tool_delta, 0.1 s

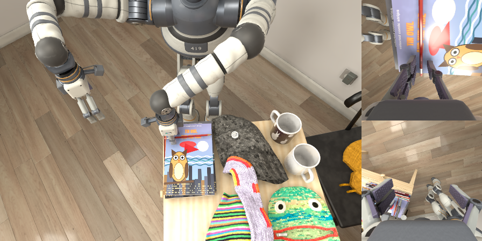R -343 606 401, 0 100 0, -38 0 92, 120. L -102 757 341, 0 100 0, 5 0 -100, 26. Camera 829, -9 88 47, 100 10 0

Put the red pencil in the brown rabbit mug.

R500500500500500500501 L500500501500500500490
